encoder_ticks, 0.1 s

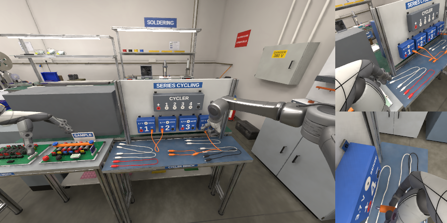R joints 84 65 -85 78 -94 71 -35, 733 -299 894, 44 47 -77, -14 -81 -57, 0, tips 18 40 122, 19 63 123, 7 48 68, -11 46 61. L joints 33 110 -19 118 125 -53 13, 513 400 1059, -12 -32 -94, -94 34 1, 104, tips 9 10 133, 25 -112 135, 6 -113 135, -11 -113 131. Torso joints 611. Base. Camera 147 -6 1341, 90 -7 -44, -8 -100 0
3004,2784,1085,2941,983,2858,1650,0,18,40,122,19,63,123,7,48,68,-11,46,61,2419,3295,1829,3392,3475,1447,2191,104,9,10,133,25,-112,135,6,-113,135,-11,-113,131,611,0,0,2048

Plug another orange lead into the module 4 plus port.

3005,2785,1084,2944,980,2856,1652,0,18,49,119,20,54,119,7,48,68,-11,47,60,2419,3294,1829,3391,3475,1447,2191,104,9,10,133,25,-112,135,6,-113,135,-11,-113,131,611,0,0,2048
